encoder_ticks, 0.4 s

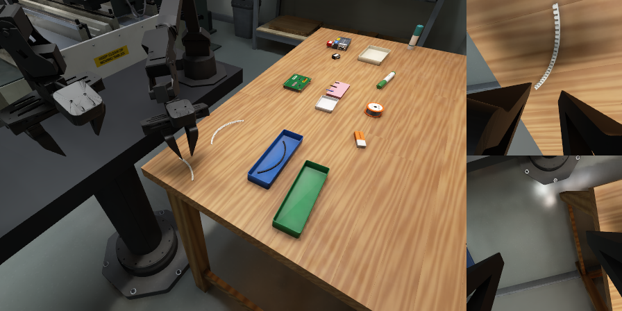R joints 53 12 80 3 89 53, 304 -129 179, -4 3 -100, 1 100 3, 66. L joints 56 28 81 -12 54 34, 388 41 57, 31 -15 -94, 47 88 1, 23. Camera 750 -260 493, -42 58 -70, 82 58 -2
2652,2185,2954,2080,3056,2656,66,2689,2371,2966,1908,2662,2431,23

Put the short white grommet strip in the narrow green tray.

2652,2185,2954,2080,3056,2656,66,2691,2370,2975,1902,2652,2442,23
